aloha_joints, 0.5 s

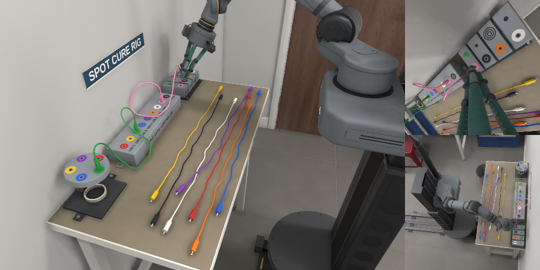R joints 58 -42 50 86 31 37 -59, 670 -185 100, 39 24 -89, 7 -97 -23, 15. Torso joints 769. Base. Camera 234 837 632, 26 -75 -61, -95 -32 -1
[1.019, -0.731, 0.871, 1.497, 0.535, 0.645, -1.034, 0.12, 0.769, 0.000, 0.000, 0.000]

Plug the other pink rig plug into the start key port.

[1.031, -0.749, 0.920, 1.486, 0.587, 0.608, -1.069, 0.05, 0.769, 0.000, 0.000, 0.000]
